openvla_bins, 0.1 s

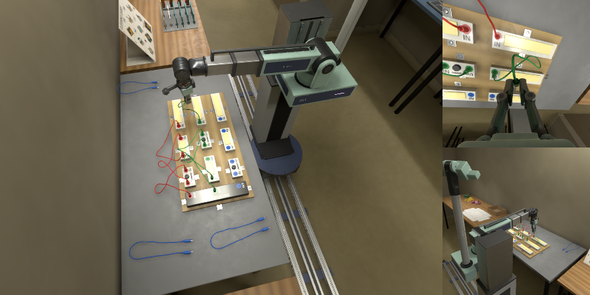R -171 -242 1221, -2 39 92, -45 -82 34, 12. Base. Camera 1096, 0 -52 -86

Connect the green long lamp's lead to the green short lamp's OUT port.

129 142 113 123 121 136 0 128 128 128
